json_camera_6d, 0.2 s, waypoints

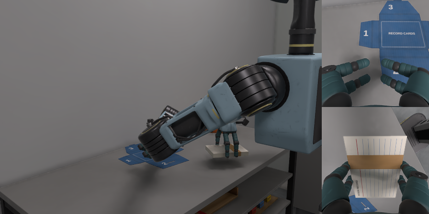R 271 176 1297, 1 98 19, 17 19 -97, 101, tips 19 -58 132, 19 59 132, -19 58 132, -19 -59 132. L -41 195 1272, -35 72 60, 78 -13 61, 20, tips 19 18 109, 19 -18 109, -19 -18 109, -19 18 109. Base. Camera 496, -1 -98 -20
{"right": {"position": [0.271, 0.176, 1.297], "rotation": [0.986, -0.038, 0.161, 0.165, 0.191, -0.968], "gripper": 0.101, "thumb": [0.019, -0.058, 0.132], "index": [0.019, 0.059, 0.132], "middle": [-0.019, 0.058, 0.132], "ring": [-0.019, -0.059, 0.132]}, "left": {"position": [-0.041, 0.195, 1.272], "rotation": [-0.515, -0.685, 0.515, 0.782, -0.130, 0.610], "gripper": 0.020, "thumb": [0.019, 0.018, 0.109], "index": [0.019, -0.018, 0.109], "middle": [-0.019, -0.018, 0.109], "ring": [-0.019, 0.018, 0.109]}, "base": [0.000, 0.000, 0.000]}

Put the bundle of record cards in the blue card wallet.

{"right": {"position": [0.292, 0.171, 1.316], "rotation": [0.999, -0.020, 0.032, 0.035, 0.196, -0.980], "gripper": 0.086, "thumb": [0.019, -0.045, 0.134], "index": [0.019, 0.037, 0.135], "middle": [-0.019, 0.037, 0.134], "ring": [-0.019, -0.037, 0.135]}, "left": {"position": [-0.005, 0.193, 1.309], "rotation": [-0.514, -0.687, 0.513, 0.783, -0.132, 0.608], "gripper": 0.020, "thumb": [0.019, 0.018, 0.109], "index": [0.019, -0.018, 0.109], "middle": [-0.019, -0.018, 0.109], "ring": [-0.019, 0.018, 0.109]}, "base": [0.000, 0.000, 0.000]}
